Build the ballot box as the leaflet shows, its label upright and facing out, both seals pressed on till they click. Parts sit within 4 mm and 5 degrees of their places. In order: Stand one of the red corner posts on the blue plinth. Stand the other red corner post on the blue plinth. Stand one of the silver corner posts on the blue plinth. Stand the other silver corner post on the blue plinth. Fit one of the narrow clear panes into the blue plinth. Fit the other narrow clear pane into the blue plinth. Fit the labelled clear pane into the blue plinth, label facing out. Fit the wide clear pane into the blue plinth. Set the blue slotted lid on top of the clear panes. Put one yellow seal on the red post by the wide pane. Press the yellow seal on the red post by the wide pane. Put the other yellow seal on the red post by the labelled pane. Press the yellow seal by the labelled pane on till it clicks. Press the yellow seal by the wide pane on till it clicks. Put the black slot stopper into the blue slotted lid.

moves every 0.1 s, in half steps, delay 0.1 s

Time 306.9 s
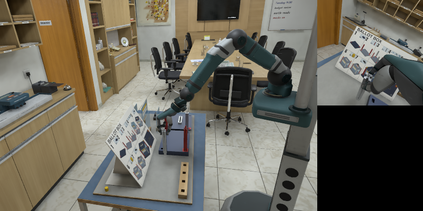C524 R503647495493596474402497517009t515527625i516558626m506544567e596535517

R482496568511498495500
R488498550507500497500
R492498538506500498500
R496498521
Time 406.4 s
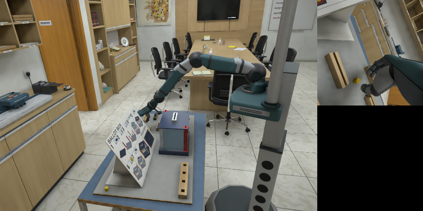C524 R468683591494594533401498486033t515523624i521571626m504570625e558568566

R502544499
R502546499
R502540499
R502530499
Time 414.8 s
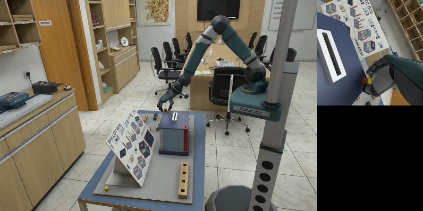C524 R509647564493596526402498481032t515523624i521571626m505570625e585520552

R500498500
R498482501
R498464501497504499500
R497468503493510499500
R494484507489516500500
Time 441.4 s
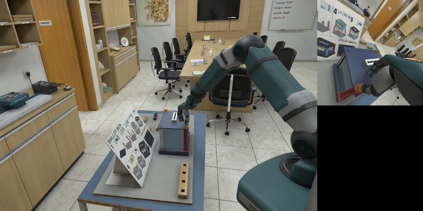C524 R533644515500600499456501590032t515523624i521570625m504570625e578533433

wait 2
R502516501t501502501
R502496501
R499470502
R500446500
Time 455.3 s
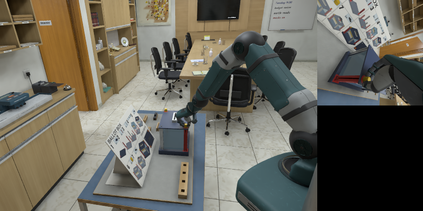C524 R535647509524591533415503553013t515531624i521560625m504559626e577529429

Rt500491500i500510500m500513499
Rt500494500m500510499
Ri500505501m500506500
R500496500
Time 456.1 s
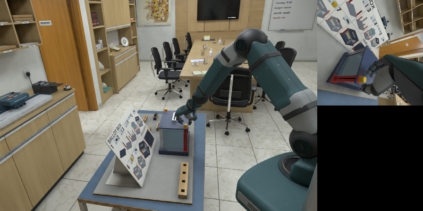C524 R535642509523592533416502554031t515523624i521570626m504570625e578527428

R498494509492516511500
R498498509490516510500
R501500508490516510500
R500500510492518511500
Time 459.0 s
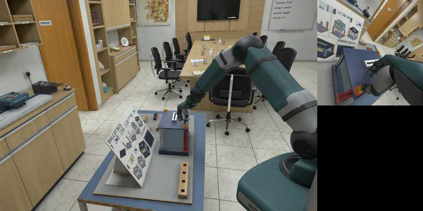C524 R532644516500600500456500590030t515525623i521569626m504570625e578533434

Rt500498502
Rt500497502
hold
Rt500496502
hold
R503536500t501496502
R503522500t501495502
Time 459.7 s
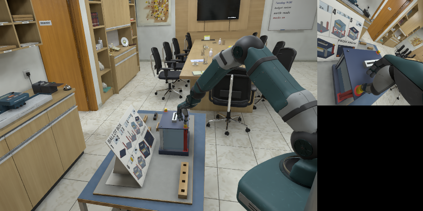C524 R532643516500600499456501590029t515525624i521570626m504570625e577533434

R503504500
R501492498
R501482498t500496500
R501482498t499500499
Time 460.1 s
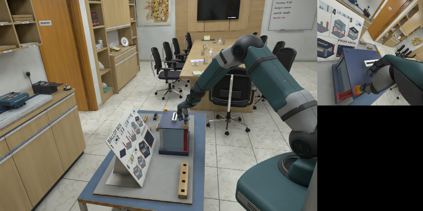C524 R532642516500600499456501590033t516521626i521569626m504570625e578532433

R500492500t499502499
Rt500503499
Rt500502499
R501500498t500507499i500494500m500495500
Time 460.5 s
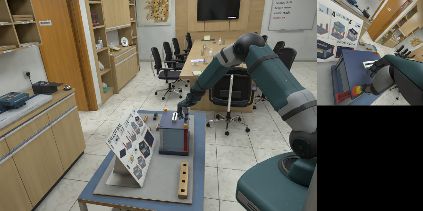C524 R532641516500600500455500590032t515523625i521570626m504570625e578531432

R504498491
R508498483i500494500m500495500
R509500479t500504500i500494500m500495500
R507500478i500494500m500495500
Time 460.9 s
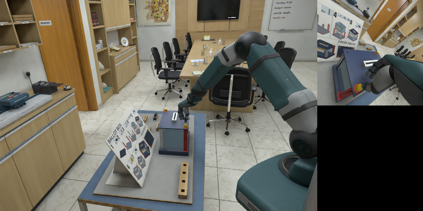C524 R533640514500600500455500590020t515529624i521563626m504564625e579530431

R507500478t500503500i500494500m500495500
R507500480t500504500i500494500m500495500
R506500489t500504500i500494500m500495500
Rt500504500i500494499m500495500
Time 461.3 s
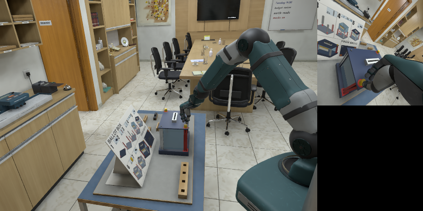C524 R535640510500600500455500589009t515533624i521556626m504558625e580527429

Rt500504500m500495500
Rt500504500m500495500
Rt500504500i500499500
Rt500504500
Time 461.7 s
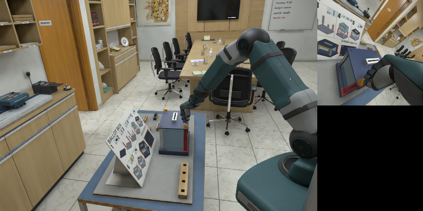C524 R535640510500600500455500589000t515538624i521551625m504552626e580527428

Rt500505500
Rt500504499i500497499m500498499
Rt501516493i499488495m500494497
Rt502521491i498485494m501493496
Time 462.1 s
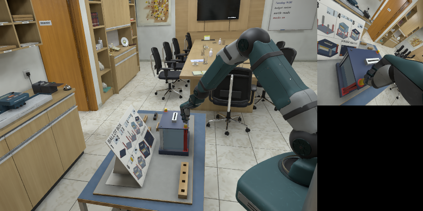C524 R535640510500600500455500589000t515541624i521551625m504550625e580527428

Rt501512496i499491497m500497499
Rt501502499i500497499m500501500
Rt501500499i502498499
Rm500501500
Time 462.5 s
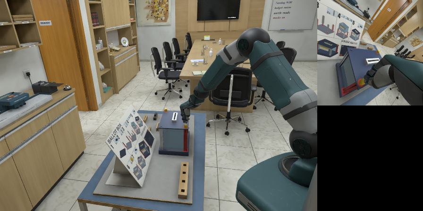C524 R535640510500600500455500589000t514542624i521551626m504549624e580527428

hold
R500504500499504502500
R500508500496508505500
R502510501498510506500
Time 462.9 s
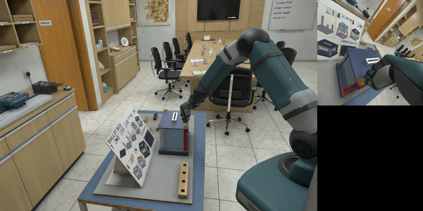C524 R535641510499600499457500590000t515541623i522551625m504549624e580527429

R500512503498508506500
R500514500498506503500
R500518500499504502500
R500518500
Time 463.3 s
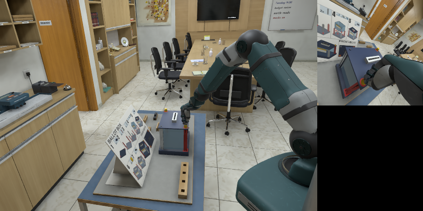C524 R535643510495600498462500592000t515541623i522550625m504549624e579528430

R501522498m500500501
R501530498
R501534498t501506499i499497499m500499501
hold
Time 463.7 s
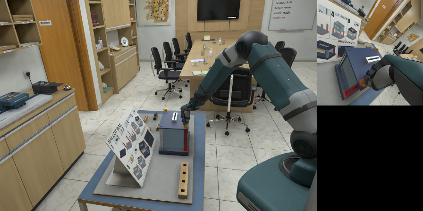C524 R535644510494600499462498593000t514539623i522548624m504547623e579529431

R502536497
Rt502508498i499498499
hold
hold
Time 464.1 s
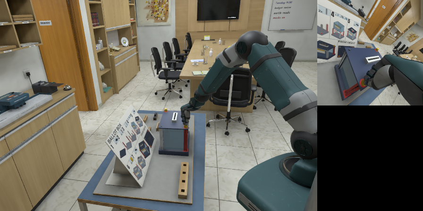C524 R535644510494600500462498593000t514539624i521548624m504546623e579529431

R502522497
R502510497
R501498498
R501492498
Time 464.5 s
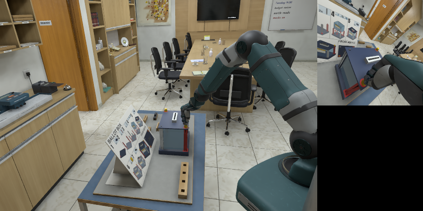C524 R535643510495600498462500593000t514540624i521549625m504547624e579529430

R501490498t502507498i500496499m500501500
Rt502508497i500495498m500500499
Rt502509497i500494498m500499499
Rt502509497i499493497
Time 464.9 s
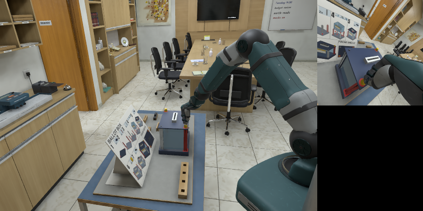C524 R535642510495600498462500593000t515542624i521550625m504549624e580528429

Rt502510497i499492497m500498499
Rt502511496
R498500499501498498500t502508497i499494498m500500499
R498500499502494497500t501496499i500505500m500509501
R500502497505490494500t501484501i501517501m500518502
R500502497505488494500t500480501i501520501m499520502
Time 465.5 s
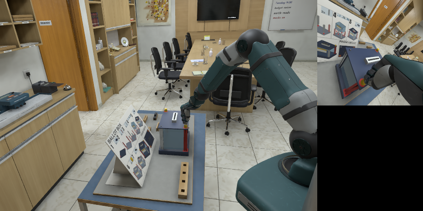C524 R535642510497600499460500591000t514541623i521552625m504553625e580528429

R500500497505488494500t500484501i500516500m500514500
R500500497506488492500
R501500498506488492500t501498500i499502499
R500500500506488492500
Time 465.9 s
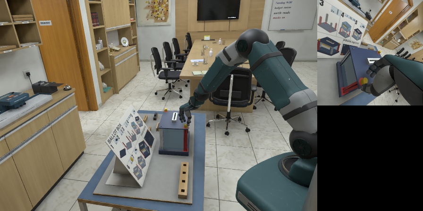C524 R535642509502600503451498587033t515523624i521571626m504571625e579527429

R498500499506488492500
R500500497506488492500
R500500497506488492500
R498500499506488492500
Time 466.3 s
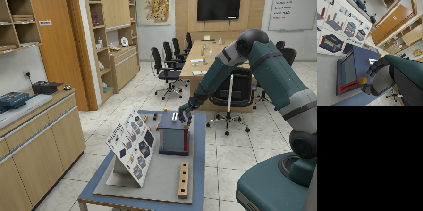C524 R535642509507599508443498582033t515523624i521571625m504571625e579527429

R498500499506488492500
R498500499506488492500
R498500499506488492500
R498500499505488494500
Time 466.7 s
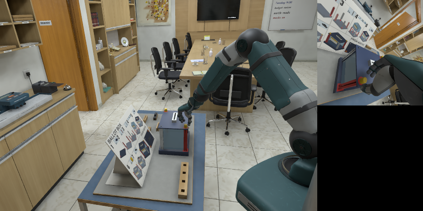C524 R535642509512598513436497576033t515523624i521571625m504571625e579527428

R500500497505488494500
R500500497506488492500
R498500499506488492500
R500500500506488492500
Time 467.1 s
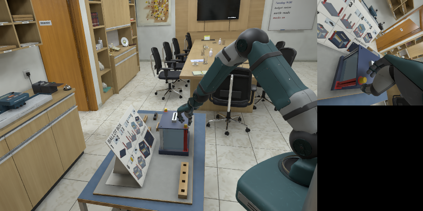C524 R535642509516597519429498570033t515523624i521571625m504571625e579527428

R500500500506488492500
R498498499506488492500
R498498499506488492500
R500500500506488492500
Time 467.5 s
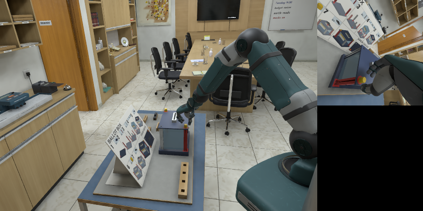C524 R535642509519595525423499563033t515523624i521571625m504571625e578527428

R500500500506490492500
R498498499505490494500
R498498499506490492500
R500498500505490494500
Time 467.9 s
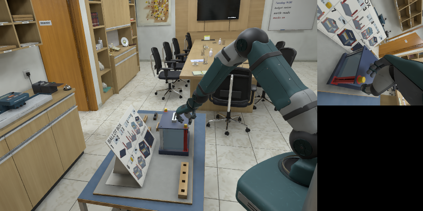C524 R535642509522593530418501557033t515523624i521571625m504571625e578527427

R500500500504492495500
hold
hold
hold
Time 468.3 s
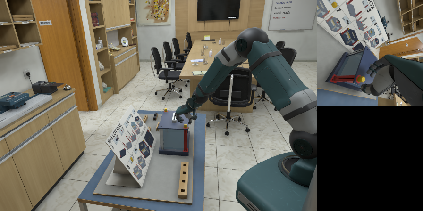C524 R535641509524591533415503553033t515523624i521571625m504571625e578526427

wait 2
R500512500
R500524500
R500528500
R501526498
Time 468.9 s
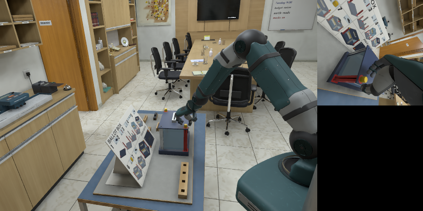C524 R535645509524591533415503553033t515523624i521571625m504571625e577528428

R501514498
hold
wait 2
Rt500505500i500496500m500495500
hold
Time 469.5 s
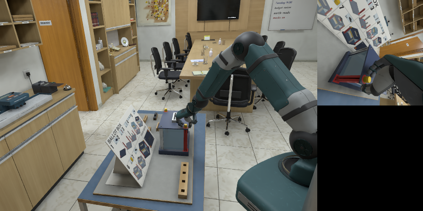C524 R535647509523591533415502553033t515523624i521571625m504571625e576530430

Rt500505500i500496500m500495500
R502502501t500504500i500496500m500495500
Rt500504500i500496500m500495500
R500502500500500500500t500504500i500495500m500495500
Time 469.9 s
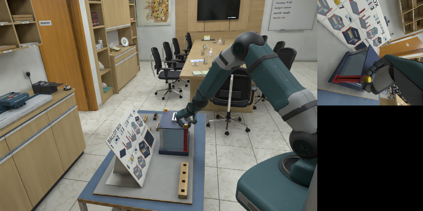C524 R535647509523591533415502553022t516528624i521566625m504565625e576530430

Rt499504500i501495500m500495500
Rt499504500i501495500m500495500
Rt500499500i500495500m500497500
R503502500t500499500i500495500m501500500
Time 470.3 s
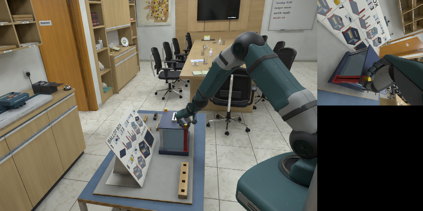C524 R535647509523591534415502553013t515532625i521561625m504560626e576530430

Ri500495500
Rt500502499i500499499m500498499
Rt500508498i500497498m500496498
Rt501513496i500494497m500495498
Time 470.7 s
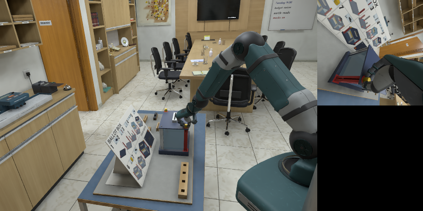C524 R535647509523591534415502553013t515530625i521558626m504559626e576529429

Rt501515496i499492497m500495498
Rt501513496
R500498500m500494498
R502494501t501510497i500493498m501495498
R502492501t501508498i500494499
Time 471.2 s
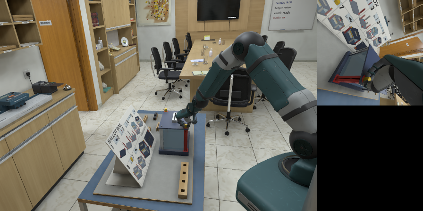C524 R535647509523591533415502553010t515533624i520558625m503559625e576530429

Rt500509498i500494498
Rt500511497i500493497
Rt500512496i500492497
R500496500t500513496m500494498
hold
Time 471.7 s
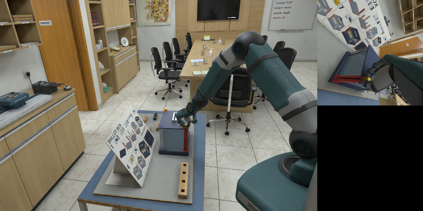C524 R535647509524591533415503553010t516533624i522557625m504559626e577529429

hold
R500502500m500494497
R500506500
R501506498
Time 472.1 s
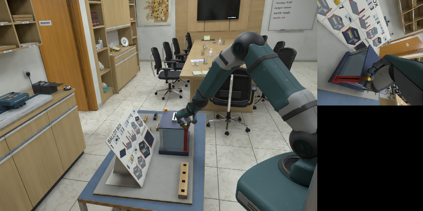C524 R535647509523591533415502553010t516533624i522557625m504558626e576529429

R503504500t500509497i499495498m501496498
hold
Rt500511497i499494498m500495498
Rt500509498i499495499m500496499
Rt500503500i500498500m500499500
Rt500499500i500501500m500501500
Rt500497500i501503500m500503500
Rt500495500i500506500m500505500
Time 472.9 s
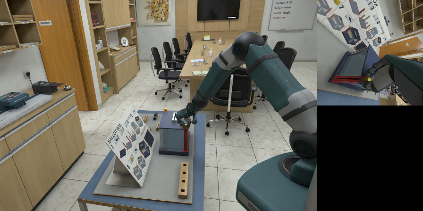C524 R535647509523591534415502553012t515531625i521557625m504559626e576530430

Rt500489499i500514500m500513499
Rt500493500i500516500m500510500
Ri500515500m500506500
Ri500511500
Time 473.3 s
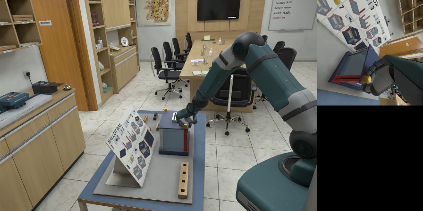C524 R535647509523591534415502553031t515523624i521567625m504570625e576530430

Rt500501500
R500500500
R500482500i500501501
R500462500i500499501
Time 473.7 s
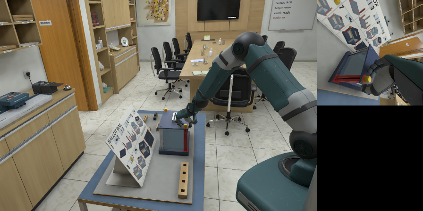C524 R535647509523591533415502553036t515522625i521577624m504571626e576530430

R500442500i500494501
R501434498i500494500
R502444501
R502462501i500498500
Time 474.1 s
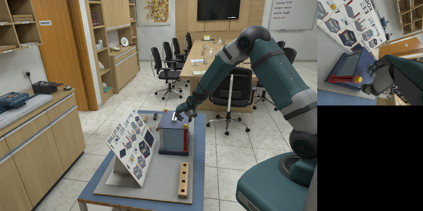C524 R535636509523591534415502553034t515523624i521573626m504571626e579524425

R502480501
hold
hold
hold
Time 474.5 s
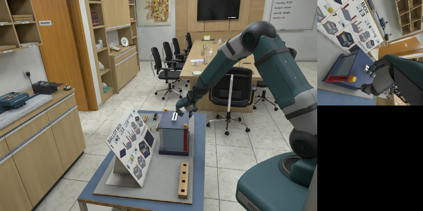C524 R535631509523591533415502553033t515523625i521571626m504571626e581521422

B500500497
B499500489
R500500500 B498500477
R502500501 B497500464
B495500453
